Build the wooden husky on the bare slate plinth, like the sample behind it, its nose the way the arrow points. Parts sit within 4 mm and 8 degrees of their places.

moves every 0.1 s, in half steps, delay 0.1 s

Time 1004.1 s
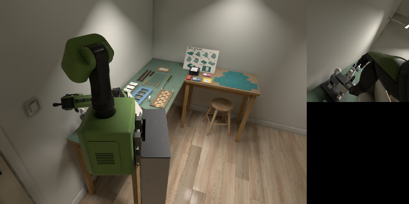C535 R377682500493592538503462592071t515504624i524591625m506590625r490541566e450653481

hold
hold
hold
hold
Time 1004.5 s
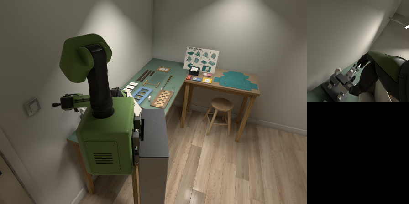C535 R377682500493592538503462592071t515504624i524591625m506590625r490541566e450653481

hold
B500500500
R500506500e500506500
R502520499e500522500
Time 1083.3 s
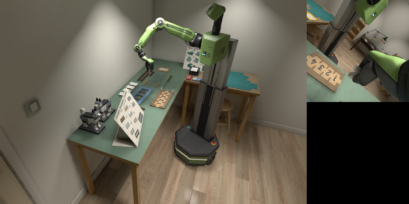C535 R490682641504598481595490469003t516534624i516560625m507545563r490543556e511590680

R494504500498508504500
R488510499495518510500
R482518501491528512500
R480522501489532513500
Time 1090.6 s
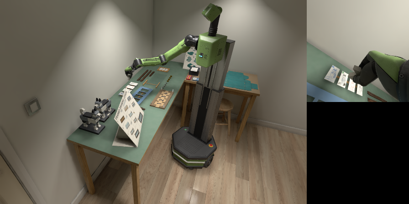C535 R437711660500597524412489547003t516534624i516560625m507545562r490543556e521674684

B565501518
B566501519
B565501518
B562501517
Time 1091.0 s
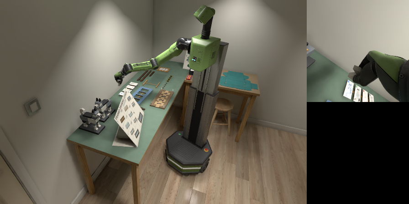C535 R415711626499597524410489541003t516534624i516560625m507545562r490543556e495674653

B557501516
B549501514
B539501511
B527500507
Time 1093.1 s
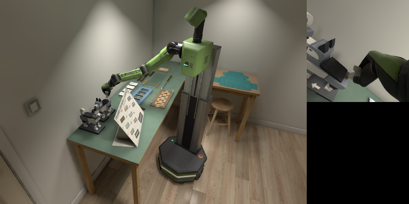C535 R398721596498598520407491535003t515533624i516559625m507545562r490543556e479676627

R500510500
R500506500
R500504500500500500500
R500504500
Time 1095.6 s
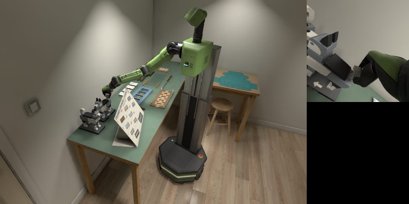C535 R398727597497598518406491534006t515532624i516562625m507545562r490543556e481678627

Rt500494500i499506500m500499505r500498504
Rm500499504r500497506
Ri500503500m500499507r500497507
Rm500500504r500499506
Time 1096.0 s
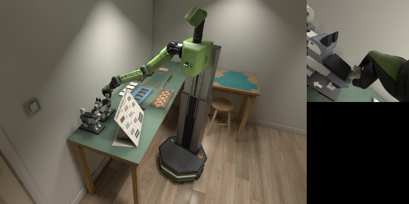C535 R398727597497598518406491534015t515526624i515568625m507544566r490540560e481678627

R500498500r500500504
R500490500m500500502r500501503
R500478500502502502500m500500502
R502464500502504502500m500500502
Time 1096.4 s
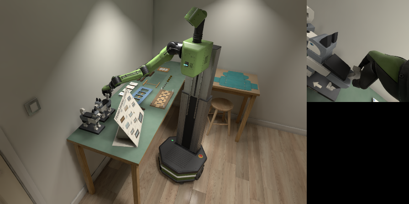C535 R398726597497598518406491534015t515525624i515568626m507543570r490540566e481677627

R502456500504504503500m500500502
R500454500504504501500m500500502
R500456500504504501500m500500502
R500472498m499500502
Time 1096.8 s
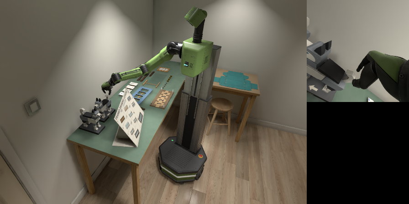C535 R398717597496598520408489537015t515525624i515568626m507543573r490541566e479675628

hold
hold
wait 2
R509476494502500500500
R517450487
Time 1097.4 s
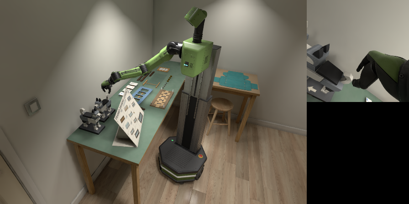C535 R398714597496598521408488537015t515525624i515568626m506543574r490541566e478674628

R526426483504502503500
R531412480
R533406478504502501500
R533410478502500500500
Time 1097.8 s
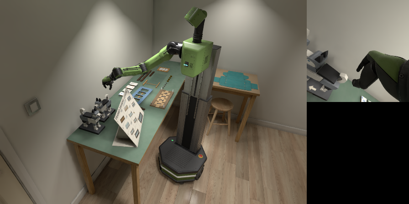C535 R403700594495597523409486538015t515525624i515568626m506543574r490541566e476672629

R526430483
R518452491
R509476496500500500500
hold
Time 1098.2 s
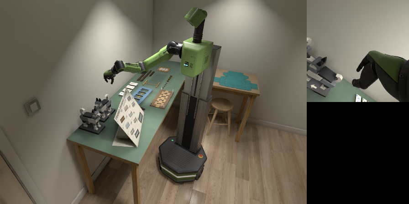C535 R408685590494597524409485538015t515525624i515568626m506543574r490541566e473669627

hold
hold
hold
hold
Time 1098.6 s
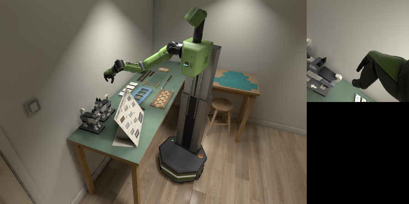C535 R408684590494597524409485538015t515525624i515568626m506543574r490541566e473669626

hold
hold
hold
hold
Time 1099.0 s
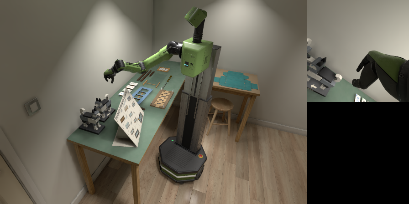C535 R408685590494597524409485538015t515525624i515568626m506543574r490541566e473669626

done
